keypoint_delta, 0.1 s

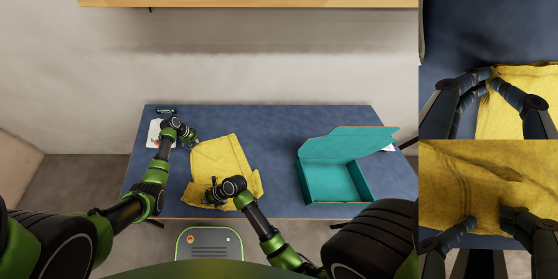R 23 861 185, 0 100 0, 99 0 13, 30, tips 0 -25 145, 12 23 147, -12 23 146. L -107 862 488, 0 100 0, 99 0 17, 0, tips 0 9 145, 12 -4 147, -12 -3 147. Base. Head 0 58. Camera 880, 0 85 53, 100 0 0

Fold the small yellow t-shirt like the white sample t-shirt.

R500501500496500499505501500t500500500i500500500m500500500 L501497502500500500500500500t500483492i500514493m500514493 B500500500
